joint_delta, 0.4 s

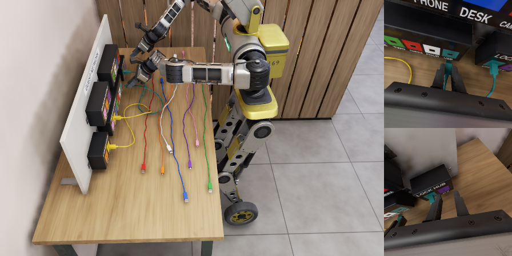R joints 102 63 -119 117 -141 63 -89, 518 -322 121, 67 -22 -71, -32 -95 -1, 28. L joints 85 -15 -113 65 -134 64 -86, 545 -149 59, 70 -7 -71, -11 -99 0, 16. Torso joints 438. Base. Camera 403 1137 1039, -9 -69 -72, -99 13 0

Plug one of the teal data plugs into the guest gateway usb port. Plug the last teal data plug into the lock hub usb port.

R497498501501497516517500 L496493498476499492494484 B500500500
